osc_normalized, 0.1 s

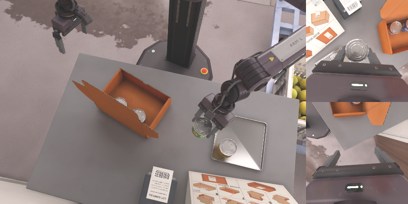R 446 -239 281, 21 -3 -98, 97 -13 21, 110. L 522 296 179, 39 -20 -90, -46 -89 0, 64. Base. Camera 833 269 1119, -32 -17 -93, -42 91 -2

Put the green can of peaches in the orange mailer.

[0.000, 0.000, 0.000, 0.000, 0.000, 0.000, -1.00, -0.001, -0.140, 0.018, 0.004, -0.004, 0.059, 0.02, 0.000, 0.000, 0.000]
